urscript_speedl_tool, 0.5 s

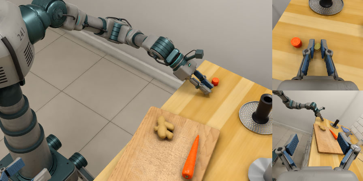R -238 728 430, 59 7 80, 75 -41 -52, 96. L 257 926 869, 75 54 -37, -44 1 -90, 16. Base. Camera 952, 0 73 68, 100 0 0

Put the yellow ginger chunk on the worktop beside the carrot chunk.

speedl(in_tool([0.000, 0.000, 0.000, 0.00, 0.00, 0.00]), a=5) # right
rq_move(0) # right
speedl(in_tool([-0.010, 0.000, 0.006, 0.00, 0.00, 0.00]), a=5) # left
rq_move(255) # left
set_base([0.000, 0.000, 0.000])
